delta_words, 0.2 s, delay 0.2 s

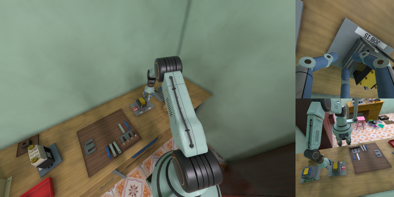R 4 686 640, -12 99 -8, -85 -15 -51, 34, tips 0 -24 147, 21 14 147, -21 14 147. Base. Camera 768, 0 73 68, 100 0 0

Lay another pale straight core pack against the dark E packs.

R left 20 up 47 near 23 tipnear 2 cw 14 tipright 1 open 75t500461500i534518500m467518500 B500500500
